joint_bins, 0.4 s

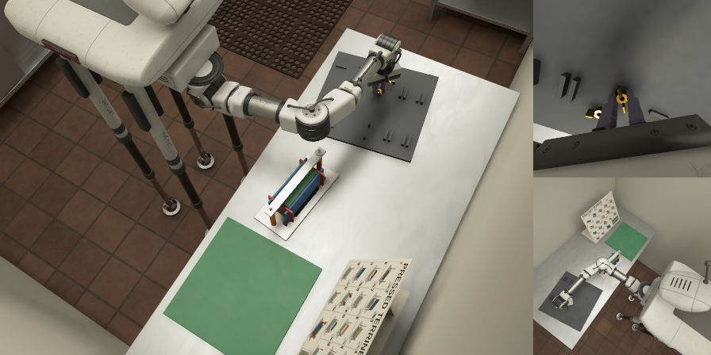R joints 2 98 -95 89 98 -85 -52, 655 380 27, 0 0 -100, -67 -75 0, 17. Torso joints 626. Base. Camera 964 -615 1416, -30 33 -89, 85 53 -9

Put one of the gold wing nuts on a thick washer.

158 139 139 157 137 122 151 20 129 128 128 128
